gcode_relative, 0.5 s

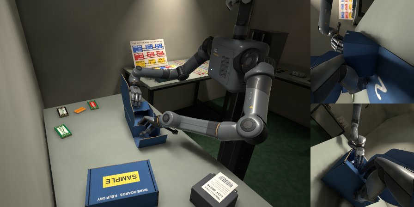R 572 -139 72, 21 48 -85, -12 88 46, 49, tips 16 10 124, 26 78 125, 6 73 125, -15 72 121. L 567 73 22, 70 -1 -72, -8 99 -9, 0, tips 16 -35 121, 24 -48 123, 6 -47 124, -13 -47 121. Base. Camera 665 915 644, -18 -87 -46, -98 19 3

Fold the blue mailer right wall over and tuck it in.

T1 G91 G1 X12.1 Y-1.1 Z-24.5 A-10.4 B-16.4 C-3.7 S35.3
T1 M100 (thumb) 1.2 7.8 0.0
T1 M100 (index) 0.0 -5.9 0.0
T1 M100 (middle) 0.0 1.2 -0.3
T1 M100 (ring) 0.1 -0.9 0.0
